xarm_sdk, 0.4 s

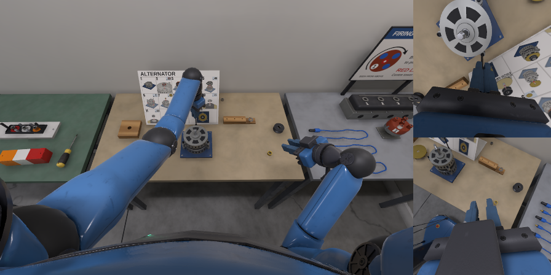R 457 -264 306, 60 38 -70, 65 -74 16, 20. L 678 105 177, 0 0 -100, 64 77 0, 4. Base. Camera 100 5 888, 53 4 -84, 8 -100 0
right.set_servo_cartesian([456.8, -263.8, 306.0, 167.1, -43.9, 50.6])
right.set_gripper_position(184)
left.set_servo_cartesian([678.4, 105.1, 176.9, -179.9, -0.1, 140.4])
left.set_gripper_position(38)
base.move(0.0, 0.0, 0.0)

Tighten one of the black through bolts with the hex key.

right.set_servo_cartesian([456.8, -263.8, 306.1, 167.1, -43.9, 50.6])
left.set_servo_cartesian([679.0, 105.0, 177.1, -180.0, -0.1, 190.4])
left.set_gripper_position(1)
base.move(0.2, 0.0, 0.0)
